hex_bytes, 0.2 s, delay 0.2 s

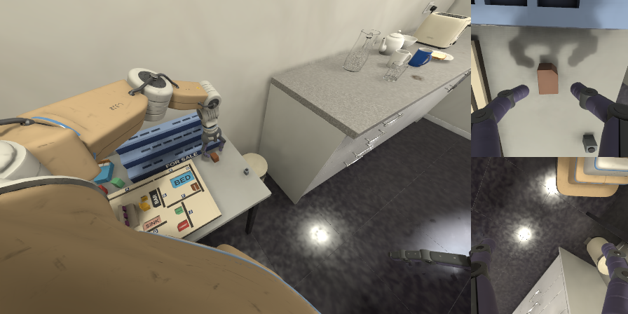R 391 384 11, 0 100 0, -88 0 48, 126, tips 0 -74 146, 0 74 147. L -103 603 504, 0 100 0, 82 0 58, 51, tips 0 34 146, 0 -33 146. Base. Head 29 52. Camera 663, 0 79 62, 100 0 0

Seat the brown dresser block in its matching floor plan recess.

8008008008008008000008008008008008008008027F882B800800800AB08007BA800800841801800800800800800
